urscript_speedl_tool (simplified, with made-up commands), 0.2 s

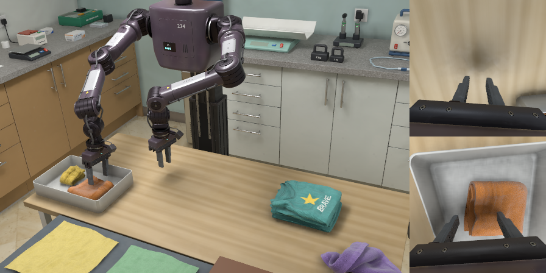R -464 939 1449, -6 99 -11, -47 -12 -88, 75. L -209 925 1518, 0 100 0, -62 0 -79, 32. Base. Camera 985, -2 47 88, 100 5 0

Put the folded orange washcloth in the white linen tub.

right: speedl(in_tool([-0.003, 0.011, -0.118, -0.03, 0.00, 0.00]), a=5)
right: rq_move(79)
left: speedl(in_tool([0.000, 0.000, 0.000, 0.00, 0.00, 0.00]), a=5)
left: rq_move(180)
set_base([0.000, 0.000, 0.00])
